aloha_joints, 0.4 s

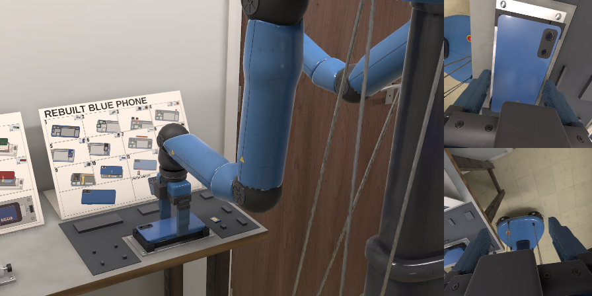R joints -15 42 72 0 -114 15, 634 -67 255, 0 0 -100, 0 -100 0, 94. L joints 14 -3 99 0 -96 86, 406 296 41, 0 0 -100, 98 17 0, 85. Torso joints 830. Base. Camera -828 669 764, 86 -35 -37, -36 -93 3
[0.241, -0.056, 1.733, -0.001, -1.679, 1.503, 0.91, -0.261, 0.724, 1.260, 0.000, -1.985, 0.261, 1.00, 0.830, 0.000, 0.000, 0.000]

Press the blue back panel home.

[0.252, -0.055, 1.740, -0.001, -1.687, 1.492, 0.89, -0.261, 0.724, 1.260, 0.000, -1.985, 0.261, 1.00, 0.830, 0.000, 0.000, 0.000]
